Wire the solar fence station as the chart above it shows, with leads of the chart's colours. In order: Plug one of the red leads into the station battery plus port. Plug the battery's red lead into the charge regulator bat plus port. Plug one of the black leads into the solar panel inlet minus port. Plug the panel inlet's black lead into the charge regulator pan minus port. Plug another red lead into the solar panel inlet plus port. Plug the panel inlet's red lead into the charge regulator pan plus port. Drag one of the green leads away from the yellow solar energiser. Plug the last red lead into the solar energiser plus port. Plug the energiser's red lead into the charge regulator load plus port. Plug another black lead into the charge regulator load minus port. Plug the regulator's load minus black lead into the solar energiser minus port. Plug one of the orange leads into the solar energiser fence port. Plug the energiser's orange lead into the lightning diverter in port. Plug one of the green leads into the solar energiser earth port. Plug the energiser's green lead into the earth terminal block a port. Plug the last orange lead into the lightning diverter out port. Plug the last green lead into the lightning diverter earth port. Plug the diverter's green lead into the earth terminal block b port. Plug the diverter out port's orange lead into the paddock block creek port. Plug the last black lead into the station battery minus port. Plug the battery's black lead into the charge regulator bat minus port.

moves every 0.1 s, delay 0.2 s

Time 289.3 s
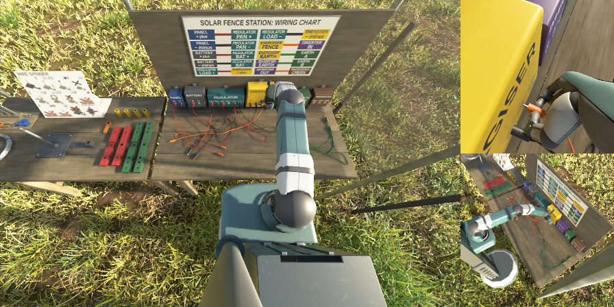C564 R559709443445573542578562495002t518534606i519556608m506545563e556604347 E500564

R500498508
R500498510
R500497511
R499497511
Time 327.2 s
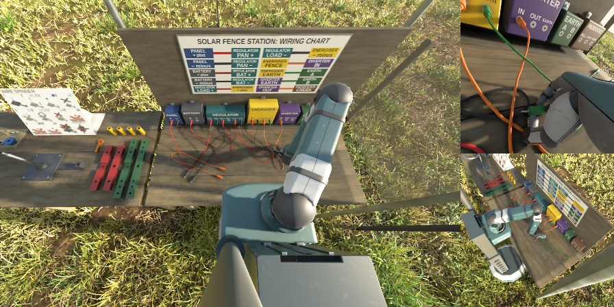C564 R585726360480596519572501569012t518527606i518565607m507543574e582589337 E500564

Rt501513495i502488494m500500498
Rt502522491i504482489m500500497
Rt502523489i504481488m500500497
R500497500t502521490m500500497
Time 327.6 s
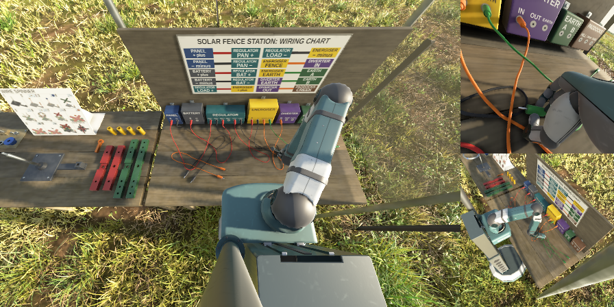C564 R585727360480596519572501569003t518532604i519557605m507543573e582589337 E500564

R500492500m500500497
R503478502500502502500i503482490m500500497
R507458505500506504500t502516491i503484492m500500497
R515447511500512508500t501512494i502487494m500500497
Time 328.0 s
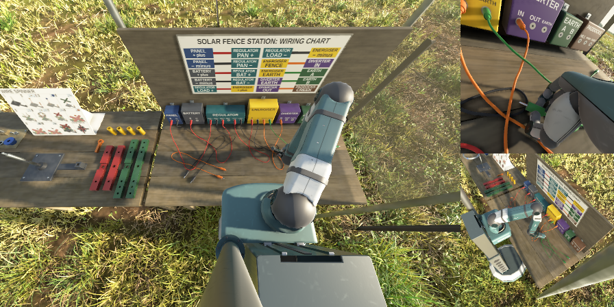C564 R585725360480596519572501569000t518535605i519557606m507543569e582588336 E500564

R525448520500518512500t501509494i502489494m500500497
R536458529499522514500t501509495i502489494m500500497
R545471536499524515500t501509495
R549484540499525515500t501512494i500488493m500501498
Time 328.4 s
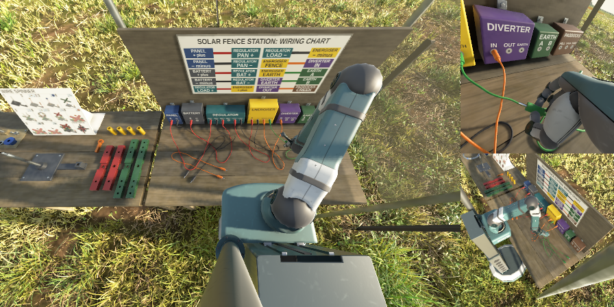C564 R593704366472593525584511554001t518535606i520558608m507543565e580568327 E500564

R550495544499525515500t501514492i502486491
R547506545499523514500t502516491i504484490m500501499
R542516545499521512500t502518489i504482488
R532523540500517510500t502520488i504480487
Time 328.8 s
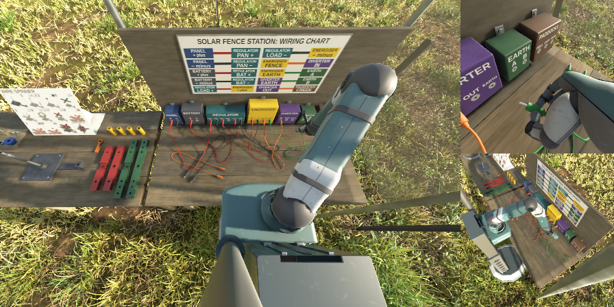C564 R612698384463586535593531521001t518535605i518557607m507544563e584565323 E500564

R521526533500513507500t503521487i505480486
R510521521500507504500
R504511508
R501502501t502520488i504481487
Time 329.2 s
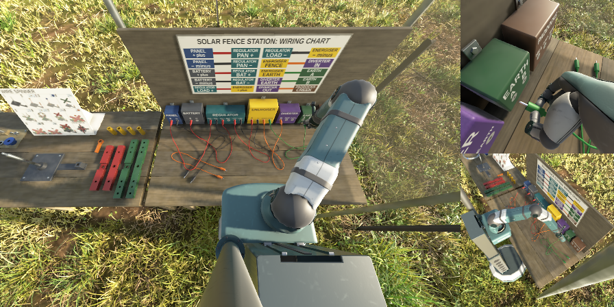C564 R624707400460581543590544500001t518535605i519557607m507545562e589581329 E500564

Rt501516491i503484490m500501499
Rt501512494i503488493m500501498
R500502500499501501500t500509496i501490495m500501499
R499503500496503504500
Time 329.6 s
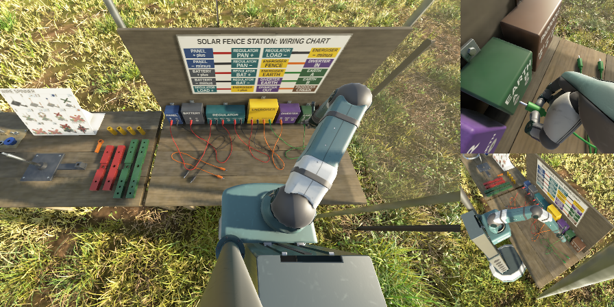C564 R624708402460581544590544500001t519535605i519557607m507545562e590584331 E500564

R499503501494504506500i502490494m500500501
R499503501493504506500
R499503501494504505500
hold
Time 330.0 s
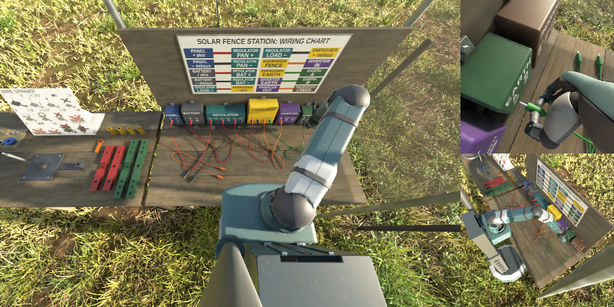C564 R624709402457581541587549493002t518534606i518557608m507546561e590586331 E500564

R500500500
hold
hold
R501500500501501500500
R501500500502502500500
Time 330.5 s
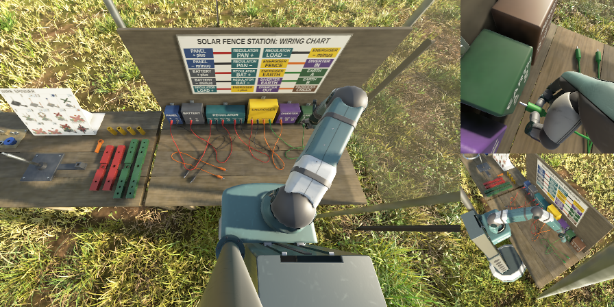C564 R623710402455581539585552489002t518534606i518557608m507546562e590588332 E500564

R501499503
R500499506
R501498507
R502496506
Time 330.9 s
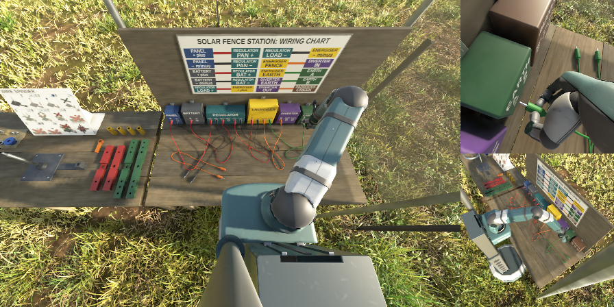C564 R624710402456580541585552488002t518534606i518557608m507546562e590588332 E500564

R502496505t501511494i503489493m500499501
Rt501513493i503487492
Rt502515491i501485490
Rt503517490i499482488
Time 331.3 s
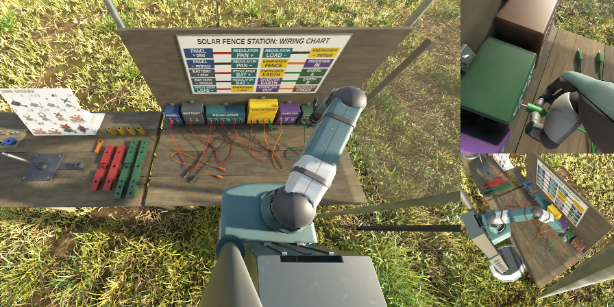C564 R624709405456580541584552488002t517534606i521557607m507545562e590589332 E500564

Rt504516491i502484489
Rt504512494i502487493m500501499
hold
R500499502502501499500
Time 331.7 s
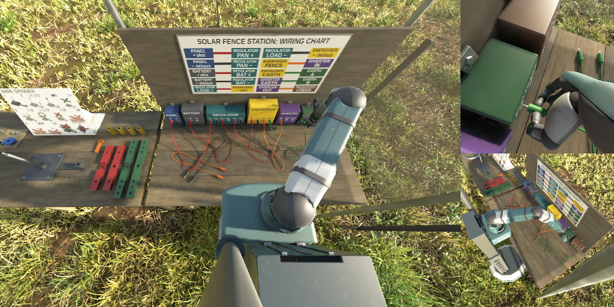C564 R624709405456580541584552488001t516535605i520557607m507545563e590589332 E500564

R500499504503501499500i503487492
R500499508t504515492i504485490
R500500510t504517490i504483488m500499501
R500500512t504519488i504481487
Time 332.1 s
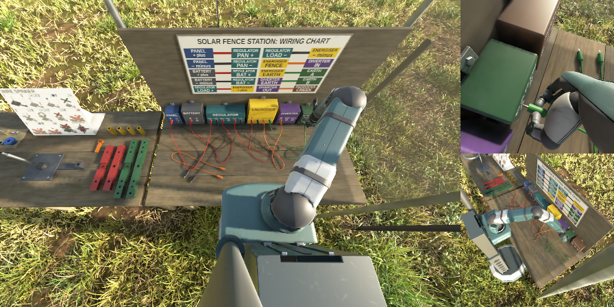C564 R624709405457580543585552488002t516535605i518557607m507546562e589588332 E500564

R500499512t506521487i505480486
hold
R501499509501499499500t506520488
hold
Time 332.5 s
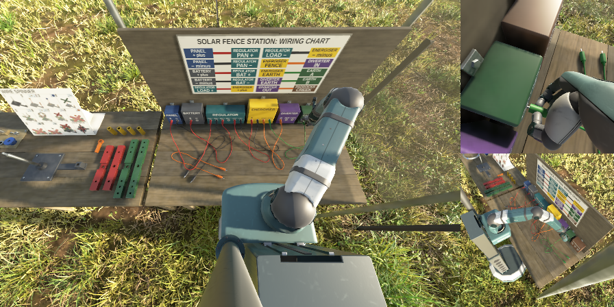C564 R624709408457579543585552488001t515536605i519557607m507545563e589590334 E500564

R500499509
hold
R501499507
R501498505
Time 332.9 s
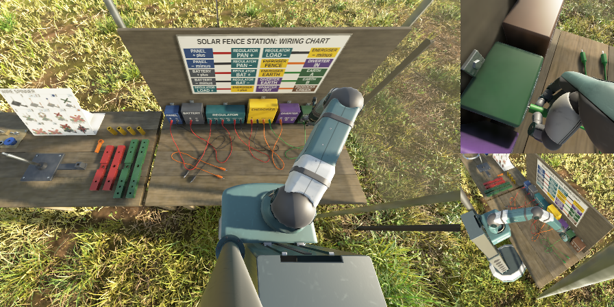C564 R624709408457579544585552489000t514536605i519557607m507545563e589590334 E500564

hold
hold
R500498504
R500498502500500500500
R500498503
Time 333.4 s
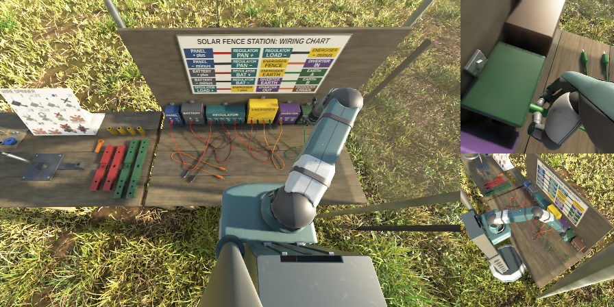C564 R624709408457579543585552489000t515536605i519557607m507545563e589590333 E500564

R500497506
R500498508
R500499509
R500498509
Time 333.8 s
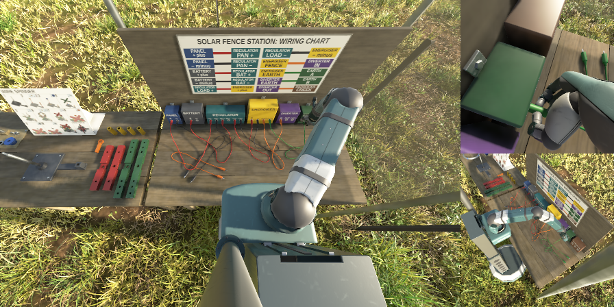C564 R624709408457579543585552488000t515536605i519557607m507545563e589590333 E500564

R501498509
hold
R501498509
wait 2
R501498503t504512494i503487493
R500498498t500501500i500498500
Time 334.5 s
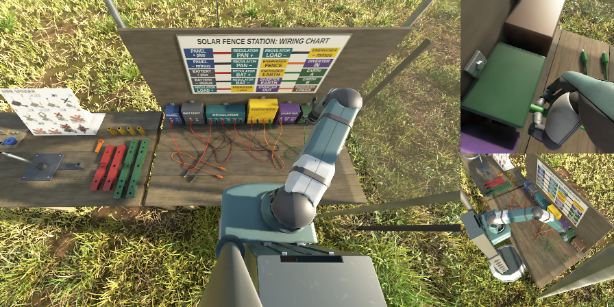C564 R624709409457579544584552488000t514536605i519557607m507545563e589591334 E500564

Rt500498500i500501500
R500498498t500496500i500503499
R502495495500500500500t500491500i499508499m500499502
R504489492500501500500t501489502i499510499m500499506
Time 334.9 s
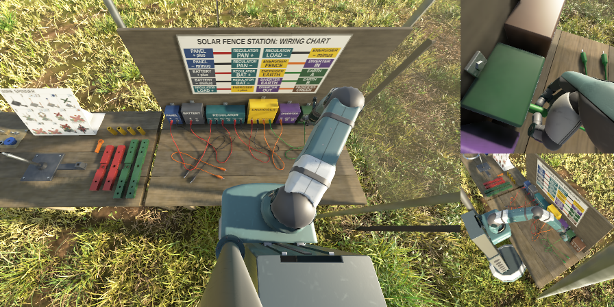C564 R624709408458579544585552489003t514534605i518560608m507545563e589589333 E500564

R506478489500502500500t502493501
R506469488498500500500i499503500m500500506
R495464486492485499500t502500500i500500501m500500506
R479465484487468498500
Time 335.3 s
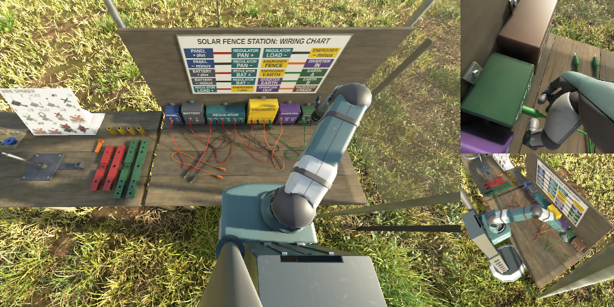C564 R626702404459579545585551487018t515524606i517570607m507544568e589585331 E500564

R462473479484457498500
R450482475484453499500
R443490473485451500500
R440494473486450502500m500500501
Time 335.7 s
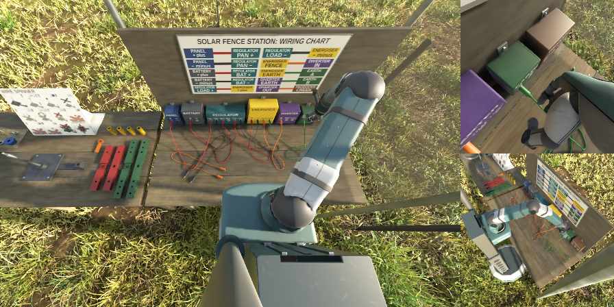C564 R616690395449585508585549518018t517524606i517570608m507544573e586573327 E500564

R438498472487450503500
R437500472488451504500
R437502472489451505500
R438504472489450505500
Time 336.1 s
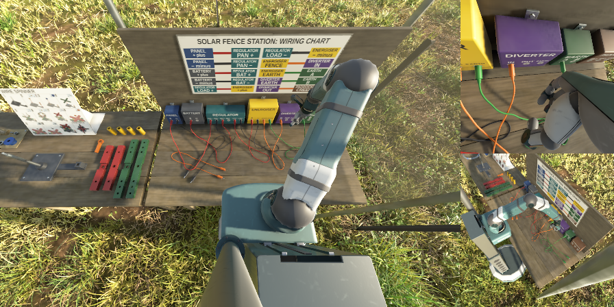C564 R591687382459581458556558559018t517524606i517570608m507544574e576565327 E500564

R439505473490450506500
R440506473490451507500
R442507473490451507500
R443508473490451508500
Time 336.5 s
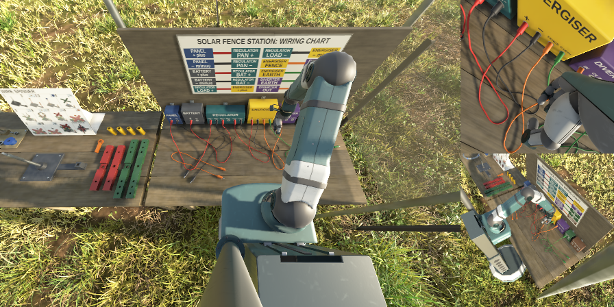C564 R567688370495571430502570571018t517524606i517570608m507544574e563563330 E500564

R445508473490451508500
R446509473490451508500
R447510474489451509500
R448510474488451509500
